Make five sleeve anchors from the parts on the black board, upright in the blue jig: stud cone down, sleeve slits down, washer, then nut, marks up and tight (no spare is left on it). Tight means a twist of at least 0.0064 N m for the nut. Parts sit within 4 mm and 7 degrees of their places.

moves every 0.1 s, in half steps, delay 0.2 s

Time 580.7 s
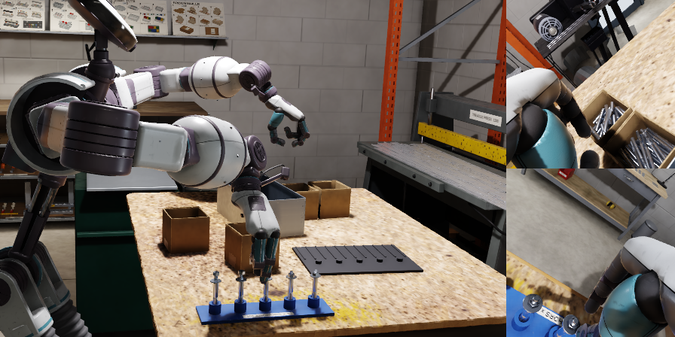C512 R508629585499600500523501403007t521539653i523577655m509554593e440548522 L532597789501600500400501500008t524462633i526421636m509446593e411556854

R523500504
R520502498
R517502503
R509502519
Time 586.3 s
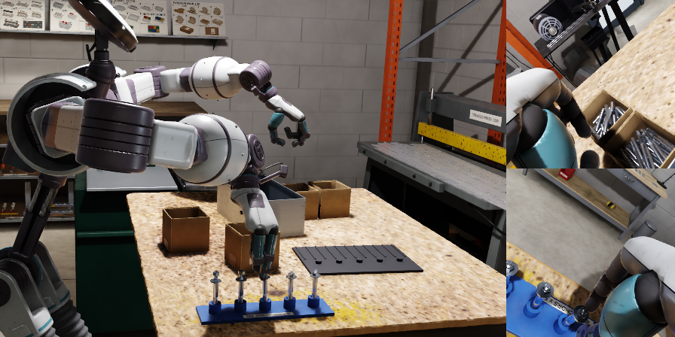C512 R506629591499600500523500403007t521539653i524578656m509554593e442548523 L532598789500600500400500500008t524462633i526421636m509446593e411557854

Re503496503
hold
hold
hold
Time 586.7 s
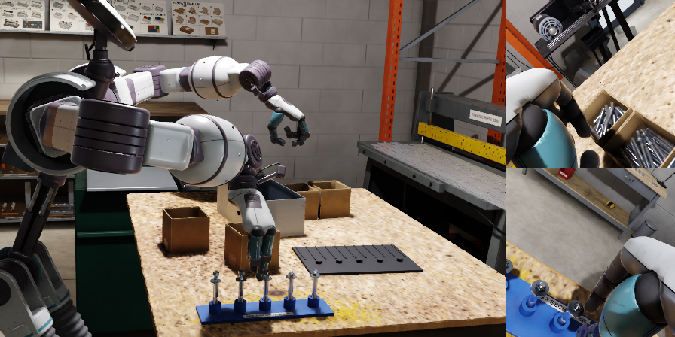C512 R505630591499600500523500403007t521539653i524578655m509554593e443548523 L532598789500600500400500500008t524462633i526421636m509446593e411557854

hold
R497482497500502500500
R492468494500506500500
R472472491500518500500
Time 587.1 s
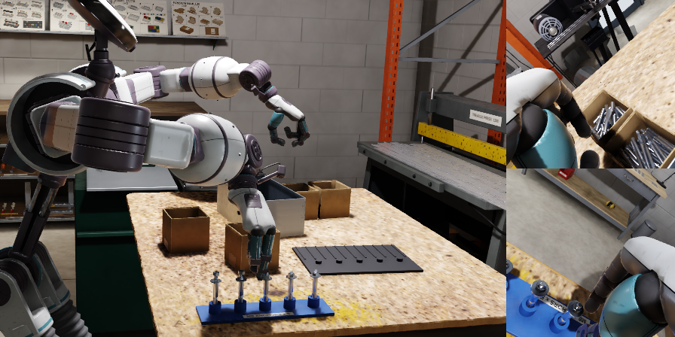C512 R505629591499600500523500403007t521539653i524578655m509554593e442547523 L532597789500600500400500500008t524462633i526421636m509446593e411557854

R452488487500528500500
R448496488500530500500
R455500490500528500500e489500494
R466502493500524503500
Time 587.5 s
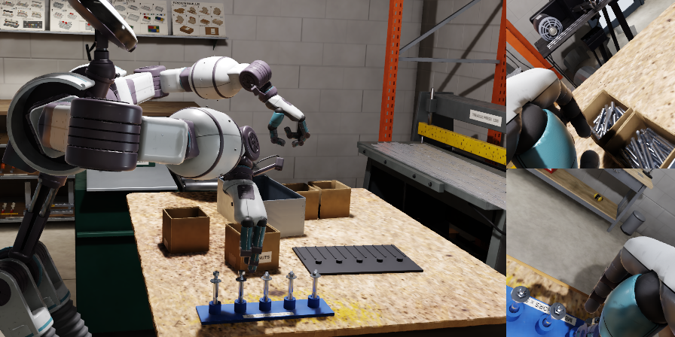C512 R498624589500600500509500400007t521539653i524578655m509554593e438548521 L532598789500600500400500500008t524462633i526421636m509446593e411557854

R476500495500518503500
R487498498499510501500
hold
hold
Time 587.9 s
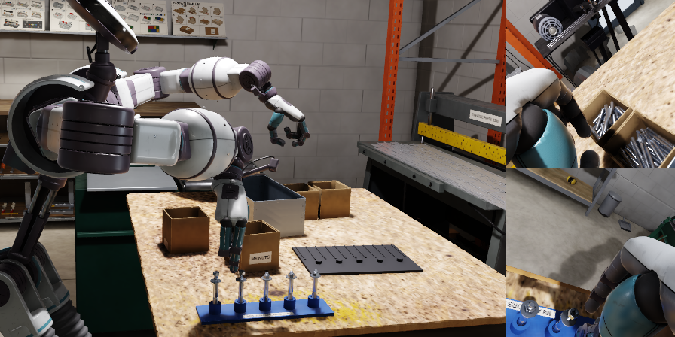C512 R492624587500600501493501400007t521539653i524578655m509554593e437548521 L532597789500600500400500500008t524462633i526421636m509446593e411558855

hold
R501506499
R503512497
R501516499
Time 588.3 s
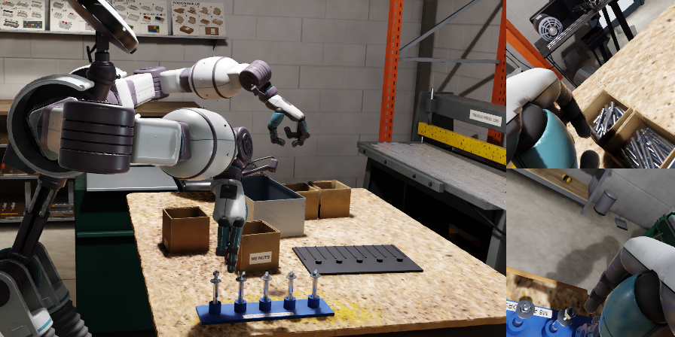C512 R492624587499600500493500400007t521539653i524578655m509554593e437548521 L532598789500600500400500500008t524462633i526421636m509446593e411558855

R500518500
R500516500
R500510497
R502504487
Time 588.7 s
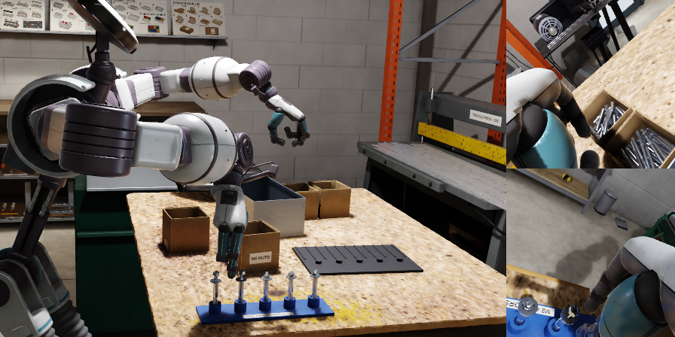C512 R492628587499600500493500400007t521539653i524578655m509554593e438549521 L532598789500600500400500500008t524462633i526421636m509446593e411558855

R504502477
R511500476
R518500484
R523500498
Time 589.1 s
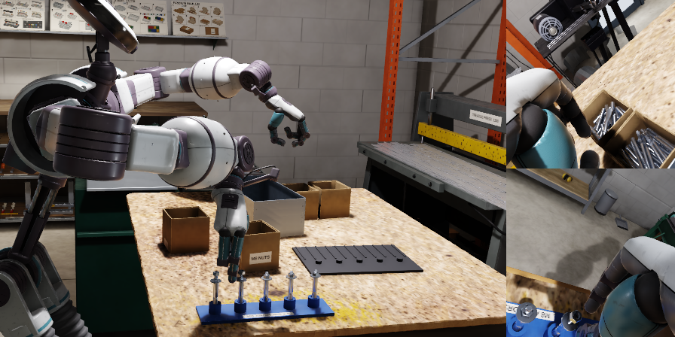C512 R493628583499600500493500400007t521539653i524578655m509554593e435551519 L532597789500600500400500500008t524462633i526421636m509446593e411558855

R524500508
R521500502e513490505
R520500492e503492503 Le500494500
R521500494e506494500
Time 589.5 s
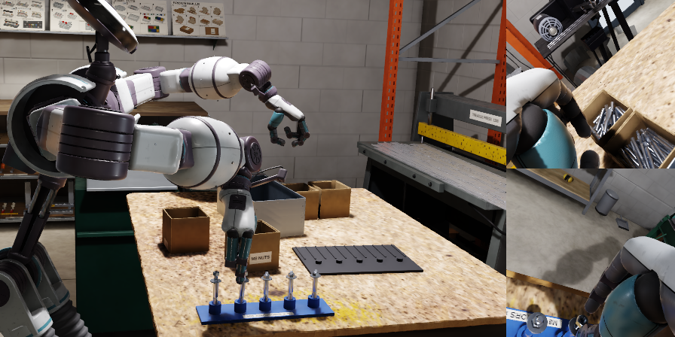C512 R497628584499600500493500400009t520537654i524578655m509554593e437549521 L532598790500600500400500500008t524462633i526421636m509446593e411558855

R520500503t502503499 Le500492500
R511506523e531496515
R506494541t500501500e535490517
R489506535
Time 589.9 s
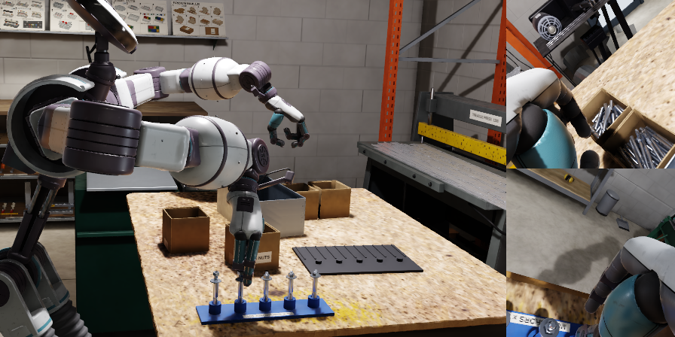C512 R501628584500600500493500400007t522539653i524578655m509554593e441547522 L532596789501600500400501500008t524462633i526421636m509446593e411556854

R481498521
R479496504
R479500495
R482502498i500499499
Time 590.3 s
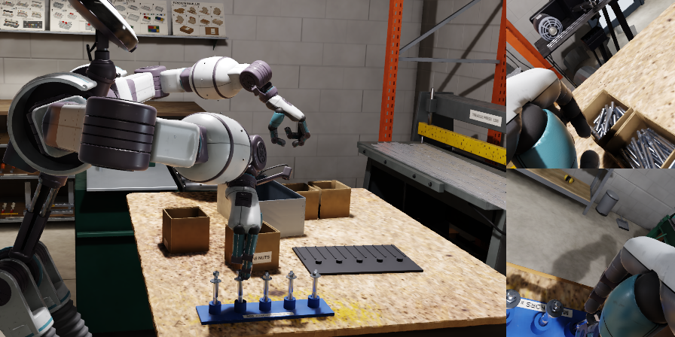C512 R498628590500600500493499400007t522539653i524578655m509554593e444547524 L532598790500600500400500500008t524462633i526421636m509446593e411557854

R483500505
R483500505
R480500497i500497499
R485500475
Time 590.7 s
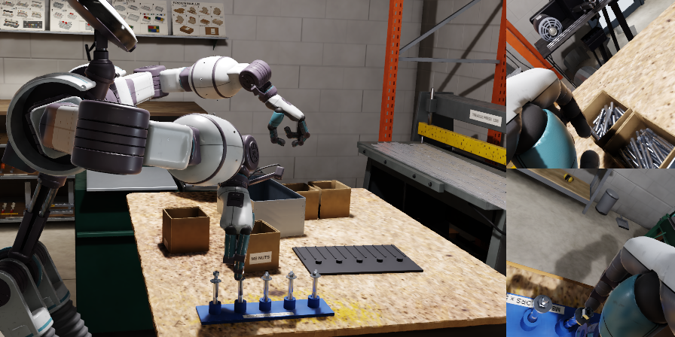C512 R494628589500600500493500400007t522539653i524579655m509554593e442548523 L532598789500600500400500500008t524462633i526421636m509446593e411557854

R491500459
R505500465
R518500481i500500501
R524500499
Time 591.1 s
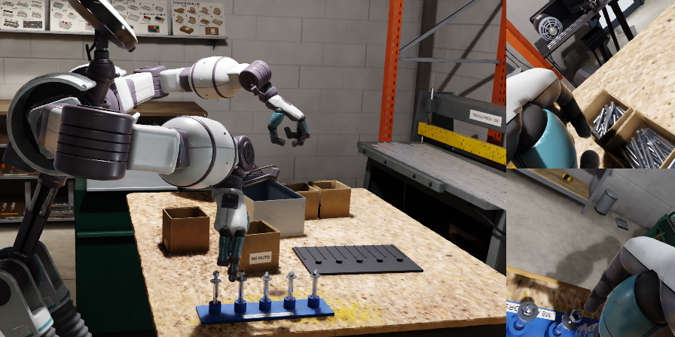C512 R492628583499600500493500400006t521539653i524577654m509554593e435551519 L532597789501600500400501500008t524462633i526421636m509446593e411557855

R524500508500500500500e518488508
R521500502t501500500
R522500491
R521498494
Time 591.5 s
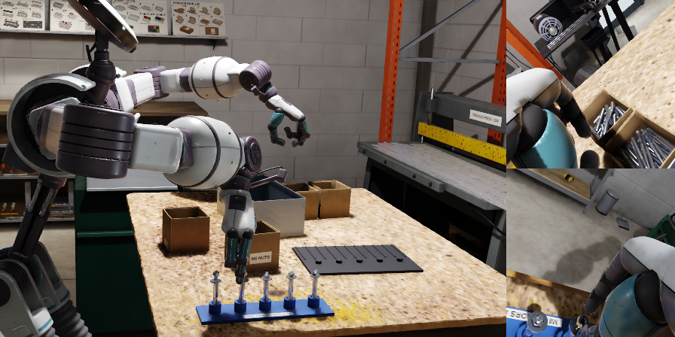C512 R497628584499600500493500400008t520537654i524577655m509554593e437550520 L532598790500600500400500500008t524462633i526421636m509446593e411557854

R520500503t502503499
R512500524t502504499
R504500540t501501500
R490500536t499500500
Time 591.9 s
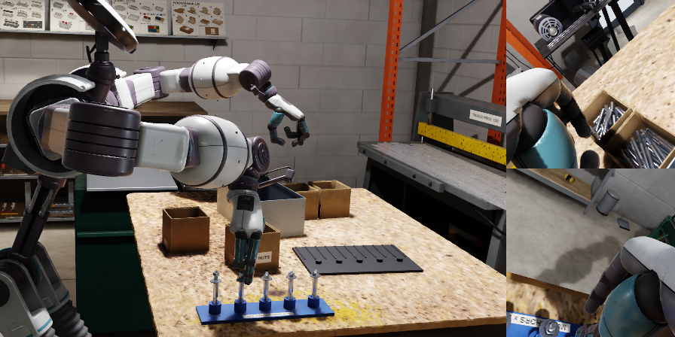C512 R501628584499600500493500400007t522539653i524577655m509554593e439549522 L532597789500600500400500500008t524462633i526421636m509446593e411558854

R480500519t499499500
R477500502
R480500494
R482500498i500500499
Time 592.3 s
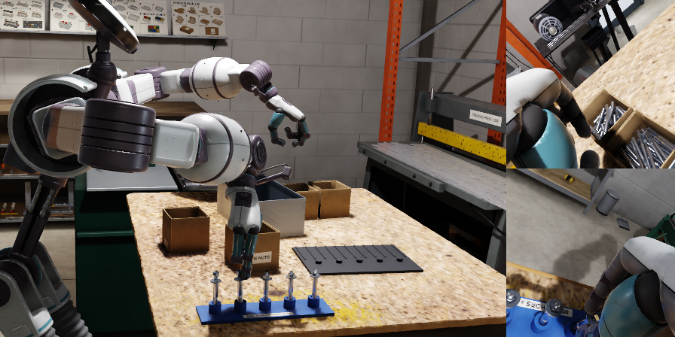C512 R498628590500600500493500400007t522539653i524578655m509554593e444548524 L532598790500600500400500500008t524462633i526421636m509446593e411558855

R481500506
R481500506e493496496
R482500501i500498499e488496493
R486500497i500498500
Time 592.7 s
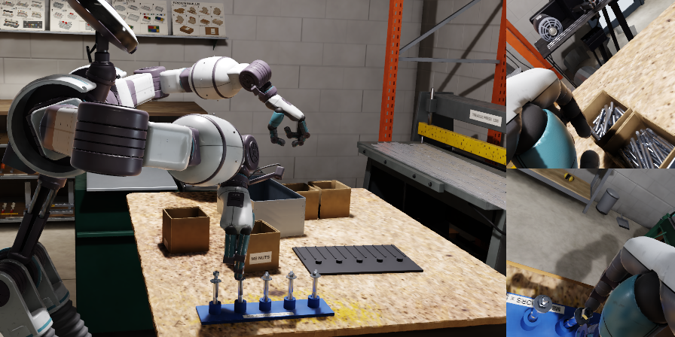C512 R494628590500600500493500400008t522539653i524579655m509554593e442548523 L532598789500600500400500500008t524462633i526421636m509446593e411558854

hold
hold
R503500500
hold
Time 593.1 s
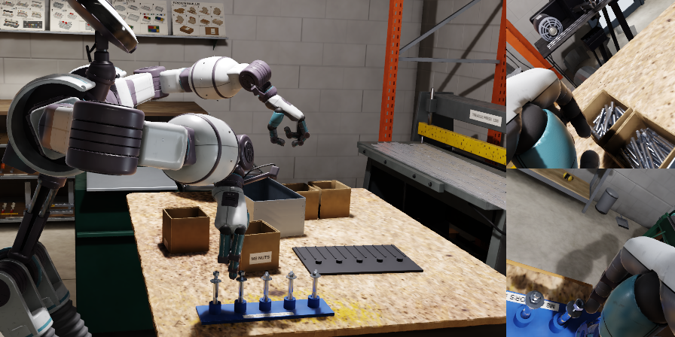C512 R492628589499600500493500400007t522539653i524577655m509554593e440548522 L532597789500600500400500500008t524462633i526421636m509446593e411557854

hold
R496500479
R497500459
R505500462
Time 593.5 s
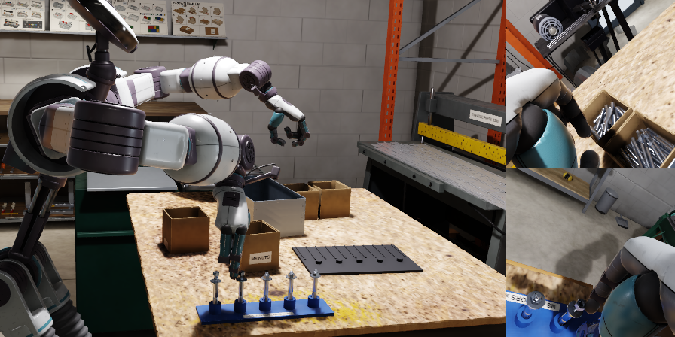C512 R493628589499600500493500400007t522539653i524577655m509554593e441548522 L532598790500600500400500500008t524462633i526421636m509446593e411557854

R515500481
R521500499
R525500509
R524500502
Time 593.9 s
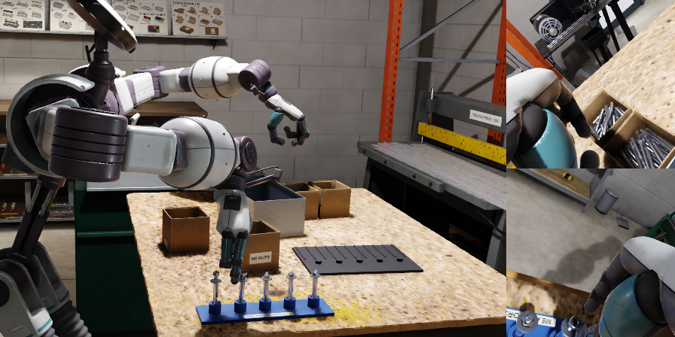C512 R495628583499600501493501400007t521538653i524577655m509554593e435550520 L532597789501600500400501500008t524462633i526421636m509446593e411557854

R520500492
R520500492t502502500e507494504
R518500502e517488509
R512500524t501503500
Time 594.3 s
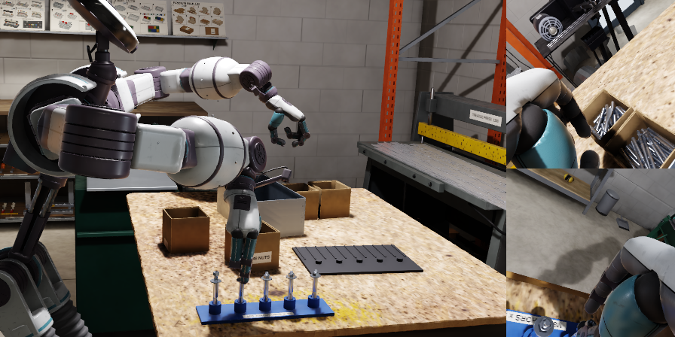C512 R499628583499600500493500400008t521537653i524577655m509554593e438550521 L532598790500600500400500500008t524462633i526421636m509446593e411557855

R503504541t500501500
R495496538
R481500521
R476500503
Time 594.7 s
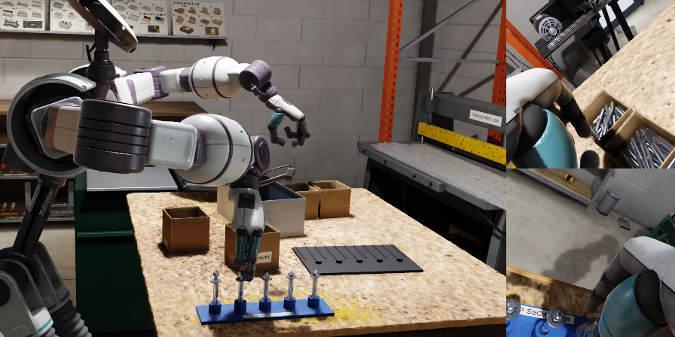C512 R501628588499600500493500400006t522539653i524577655m509554593e443548523 L532597789500600500400500500008t524462633i526421636m509446593e411557854

R478500494
R482500498
R481500506
R481500506
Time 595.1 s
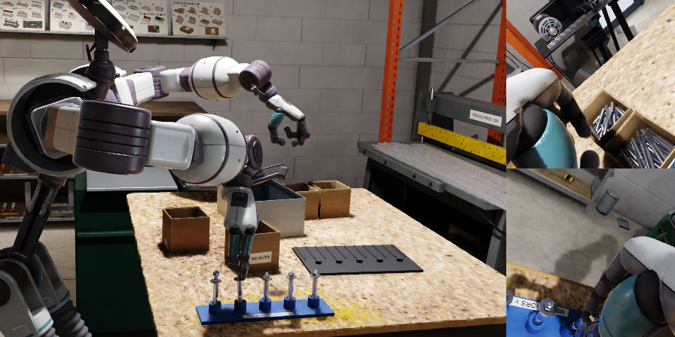C512 R496628589500600500493500400007t522539653i524579655m509554593e442548523 L532597789500600500400500500008t524462633i526421636m509446593e411557854

R480500497
R484500474e464504482
R491502459e454506477
R507500463 Le500498500
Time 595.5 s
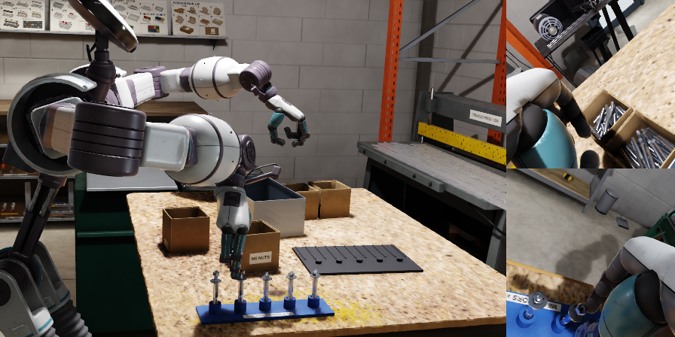C512 R493628589499600500493500400006t522539653i524577655m509554593e441549522 L532598790500600500400500500008t524462633i526421636m509446593e411557854

R518500481e493502498
R524498499
R522506506t500499500
R523500501
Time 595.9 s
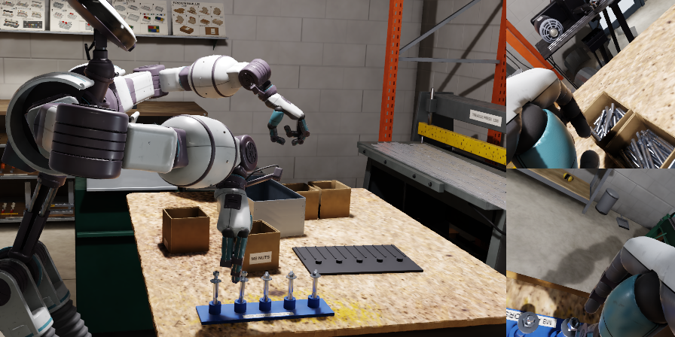C512 R495628583499600501493500400006t521539653i524577655m509554593e436549520 L532597789501600500400501500008t524462633i526421636m509446593e411556854

R523498492
R521500494
R518500505t502504499
R512500524
